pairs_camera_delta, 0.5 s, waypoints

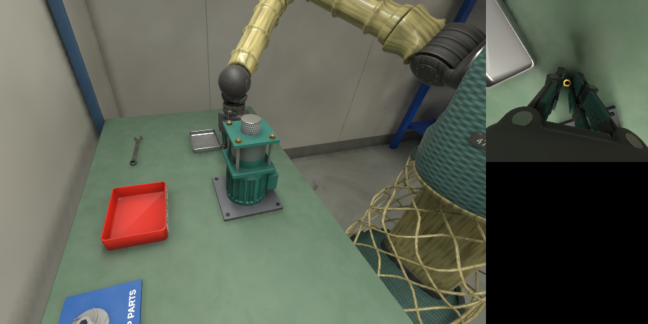R -32 -34 775, -4 79 61, 91 28 -30, 18. Camera 1234, 5 -79 -61

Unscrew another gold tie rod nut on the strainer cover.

position x=+6 y=-93 z=-87 rotation rx=-1.8 ry=+33.4 rz=+26.2
